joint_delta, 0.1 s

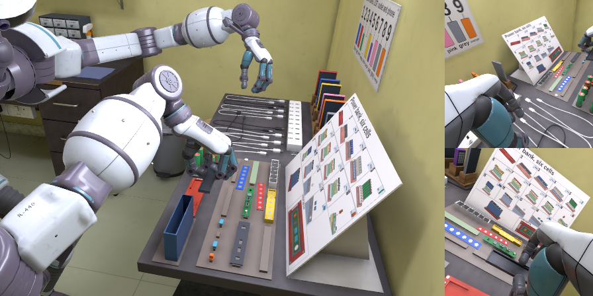R joints 114 36 -67 119 50 -101 73, 721 -47 99, 0 -2 -100, 100 -5 0, 11, tips 24 36 133, 26 78 135, 9 56 78. L joints 114 70 -60 86 110 -77 -11, 758 445 171, -17 -26 -95, -84 53 0, 30, tips 21 -33 153, 30 -83 155, 6 -83 155. Torso joints 274. Base. Camera 855 -712 578, -14 86 -50, 98 18 4

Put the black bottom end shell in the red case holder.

R542482457529543481566489t500507497i501493497m500500500 L500500500501500500501501t500500500i500500500m500500500 B500500500
